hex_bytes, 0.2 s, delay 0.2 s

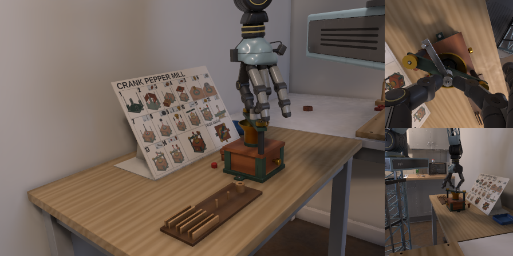R 155 200 885, 1 100 1, 39 1 -92, 14, tips 0 -22 175, 30 97 176, 0 15 177, -30 95 176. Base. Camera 1212, -2 28 96, 100 6 0

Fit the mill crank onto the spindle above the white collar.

8077FE7FE80C7F7529FFF800800800800800800800800800800800800800800800
